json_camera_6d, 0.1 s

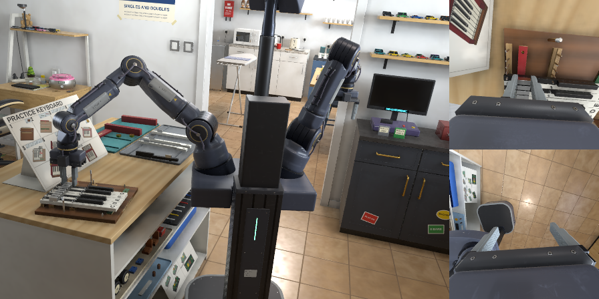R 526 -153 1744, -8 93 35, 100 5 8, 110. L -557 117 1377, -9 94 34, 99 12 -6, 27. Base. Camera 1544, 8 -93 -35
{"right": {"position": [0.526, -0.153, 1.744], "rotation": [-0.057, -0.357, 0.932, 0.995, 0.050, 0.081], "gripper": 0.110}, "left": {"position": [-0.557, 0.117, 1.377], "rotation": [0.094, -0.332, 0.939, 0.992, 0.115, -0.059], "gripper": 0.027}, "base": [0.000, 0.000, 0.000]}

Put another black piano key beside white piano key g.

{"right": {"position": [0.525, -0.153, 1.744], "rotation": [-0.058, -0.356, 0.933, 0.995, 0.051, 0.081], "gripper": 0.110}, "left": {"position": [-0.557, 0.116, 1.377], "rotation": [0.094, -0.332, 0.939, 0.992, 0.113, -0.059], "gripper": 0.042}, "base": [0.000, 0.000, 0.000]}
